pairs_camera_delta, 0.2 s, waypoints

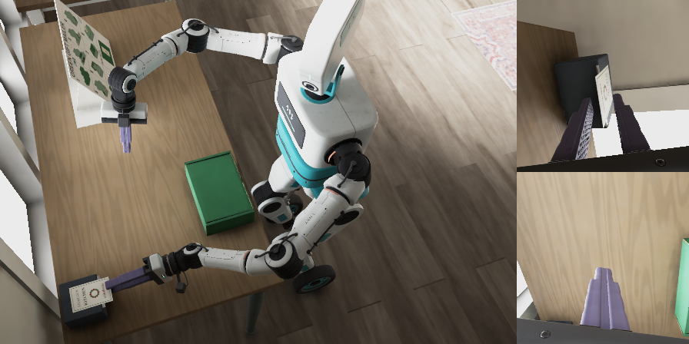R -415 -77 1556, -14 70 70, 98 2 18, 0. L -430 337 1452, -94 34 -7, -10 -47 -88, 30. Base. Camera 1514, 6 -53 -85

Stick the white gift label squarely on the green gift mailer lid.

R: position x=+0 y=+0 z=+0 rotation rx=-0.1 ry=+0.7 rz=+0.4 | L: position x=-10 y=+4 z=+0 rotation rx=-0.1 ry=+0.1 rz=-0.1 | base forward=+0 left=+0 turn_left=+0.0
